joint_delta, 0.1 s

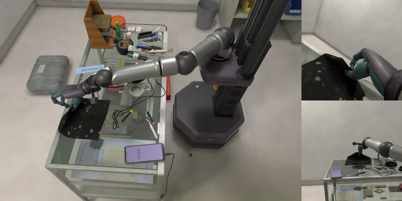R joints -51 79 -72 36 65 26 12, 797 431 802, 40 18 -90, 90 13 42, 16, tips 22 28 125, 19 34 100, 5 84 111, -13 107 122, -32 96 106. Torso joints 470. Camera 385 966 1631, 3 -58 -81, -100 -6 0

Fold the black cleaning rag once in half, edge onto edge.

R516458587505542497271496t500503500i500498497m500499500r500500500
